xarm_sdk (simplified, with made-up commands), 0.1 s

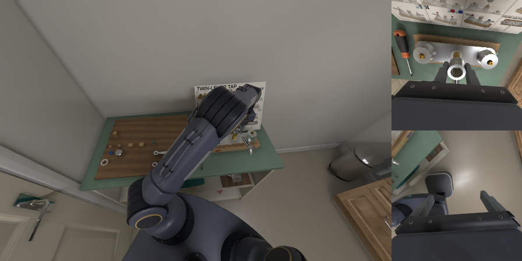R 331 -351 1286, 0 0 -100, 0 -100 0, 110. L 558 31 1009, 1 0 -100, 54 -84 0, 38. Base. Head 25 52. Camera 41 31 1584, 56 27 -78, 43 -90 0
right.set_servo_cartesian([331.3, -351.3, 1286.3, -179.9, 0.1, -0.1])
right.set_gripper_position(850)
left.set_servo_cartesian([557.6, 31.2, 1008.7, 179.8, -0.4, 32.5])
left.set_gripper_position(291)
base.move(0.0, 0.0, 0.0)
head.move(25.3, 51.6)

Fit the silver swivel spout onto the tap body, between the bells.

right.set_servo_cartesian([331.2, -351.3, 1286.4, -179.9, 0.0, -0.1])
left.set_servo_cartesian([557.4, 30.8, 1005.0, 180.4, 0.1, 33.0])
left.set_gripper_position(0)
